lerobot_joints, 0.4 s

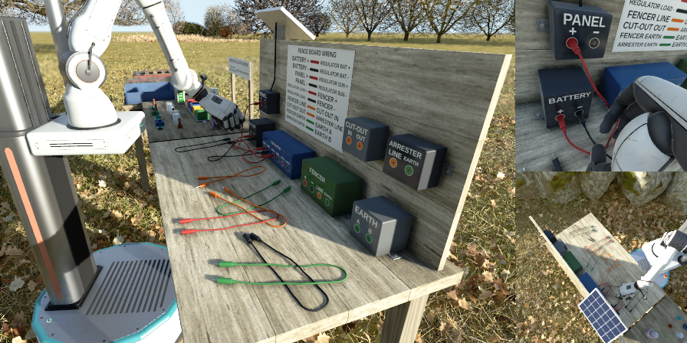R joints -36 24 136 64 -34 18, 529 260 92, 20 34 -92, 90 -43 4, 8, tips 24 45 155, 25 88 157, 9 62 105, -14 57 94, -30 55 84. Torso joints 591. Base. Camera 548 -1085 495, 7 91 -42, 100 -7 0
{"j1.pos": -36.4, "j2.pos": 23.5, "j3.pos": 135.8, "j4.pos": 64.3, "j5.pos": -34.5, "j6.pos": 18.0, "grip.pos": 6, "thumb_x.pos": 24.3, "thumb_y.pos": 45.4, "thumb_z.pos": 155.0, "index_x.pos": 24.8, "index_y.pos": 88.2, "index_z.pos": 156.8, "middle_x.pos": 9.3, "middle_y.pos": 61.8, "middle_z.pos": 105.0, "ring_x.pos": -14.2, "ring_y.pos": 57.2, "ring_z.pos": 93.8, "little_x.pos": -30.1, "little_y.pos": 55.5, "little_z.pos": 84.2, "t1.pos": 590.7, "forward.pos": 0.0, "left.pos": 0.0, "turn_left.pos": 0.0}

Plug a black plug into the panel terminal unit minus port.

{"j1.pos": -31.5, "j2.pos": 31.0, "j3.pos": 133.9, "j4.pos": 35.9, "j5.pos": -34.6, "j6.pos": 36.3, "grip.pos": 6, "thumb_x.pos": 24.2, "thumb_y.pos": 45.5, "thumb_z.pos": 155.0, "index_x.pos": 25.4, "index_y.pos": 88.4, "index_z.pos": 156.8, "middle_x.pos": 9.3, "middle_y.pos": 62.0, "middle_z.pos": 105.3, "ring_x.pos": -14.2, "ring_y.pos": 57.2, "ring_z.pos": 93.9, "little_x.pos": -29.5, "little_y.pos": 55.6, "little_z.pos": 83.9, "t1.pos": 590.8, "forward.pos": 0.1, "left.pos": -0.1, "turn_left.pos": 0.0}
